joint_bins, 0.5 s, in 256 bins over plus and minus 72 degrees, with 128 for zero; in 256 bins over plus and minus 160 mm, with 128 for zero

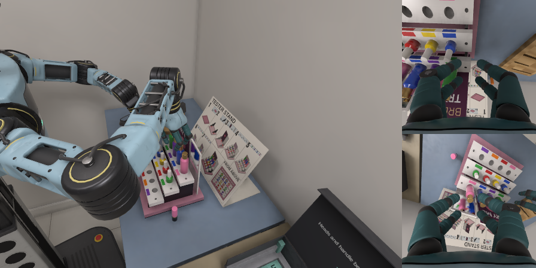R joints 113 67 -100 115 98 -90 -54, 453 -271 310, 15 3 -99, -20 98 0, 30, tips 18 -23 131, 19 23 131, -19 23 131, -19 -23 131. L joints 71 16 -81 102 50 -86 -20, 483 -46 187, 41 -14 -90, 24 97 -5, 26, tips 18 21 131, 19 -21 131, -19 -20 131, -19 20 131. Torso joints 812. Base. Camera 168 -742 767, 50 61 -61, 80 -59 7

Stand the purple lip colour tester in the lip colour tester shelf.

128 128 128 128 128 128 128 68 128 128 128 128 128 128 128 128 128 128 128 128 124 168 130 141 134 145 107 74 128 130 128 128 124 128 128 124 128 128 131 128 128 128 128 128
